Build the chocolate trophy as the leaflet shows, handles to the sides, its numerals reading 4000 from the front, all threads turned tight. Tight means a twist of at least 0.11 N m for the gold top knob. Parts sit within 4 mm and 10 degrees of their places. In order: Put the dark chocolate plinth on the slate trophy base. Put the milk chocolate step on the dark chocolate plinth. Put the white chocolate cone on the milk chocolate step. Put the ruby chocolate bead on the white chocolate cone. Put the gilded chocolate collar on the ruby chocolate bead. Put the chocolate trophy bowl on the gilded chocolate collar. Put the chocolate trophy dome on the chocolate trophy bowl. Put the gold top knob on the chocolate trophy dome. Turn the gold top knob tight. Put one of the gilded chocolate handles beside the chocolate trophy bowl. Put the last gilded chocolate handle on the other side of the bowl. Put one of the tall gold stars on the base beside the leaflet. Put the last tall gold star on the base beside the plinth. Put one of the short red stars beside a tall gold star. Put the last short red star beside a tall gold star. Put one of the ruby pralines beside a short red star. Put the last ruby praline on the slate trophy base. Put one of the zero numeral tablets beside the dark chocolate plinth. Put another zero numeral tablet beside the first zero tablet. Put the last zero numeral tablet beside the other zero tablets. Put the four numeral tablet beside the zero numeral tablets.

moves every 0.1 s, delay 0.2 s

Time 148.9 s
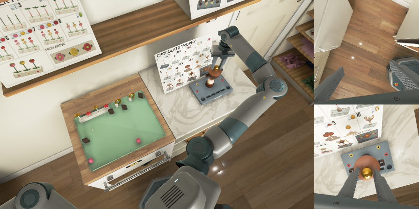C563 R595746441500600500600500507040e632689365 L340752195500600500553500585128e398687256

R501499498
R501499498500500500496
hold
R500499499501500500496
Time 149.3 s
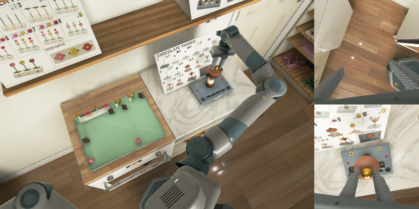C563 R595746441500600499599500513036e632689365 L340752195500600500553500585128e398687256

hold
R500499499500500500496
hold
R500499498500504500496
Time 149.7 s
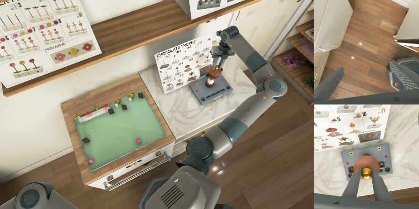C563 R595746441500600500599500513029e632689365 L340752195500600500553500585128e398687256

R500499499500521500505
R500499499500542500500
R500499499500556500500e499499501
R500499499500561500500
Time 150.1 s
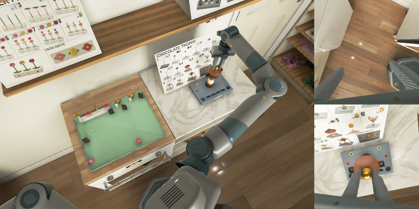C563 R595746441500600500600500505029e632689365 L340752195500600500553500585128e398687256

R500499499500562500500
R500499499500563500500
R500499499500563500500e499496500
R500499499500563500500
